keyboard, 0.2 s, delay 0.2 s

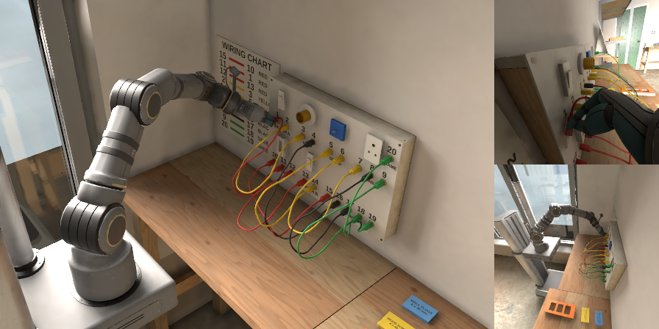R 71 728 1265, 63 62 47, 60 1 -80, 0, tips 8 47 98, 17 29 97, 5 38 53. Base. Camera 993, 0 57 82, 100 0 0

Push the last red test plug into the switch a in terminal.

> a4 s6 q2 thumb -1 -9 5 index -1 7 4 middle 0 -1 5
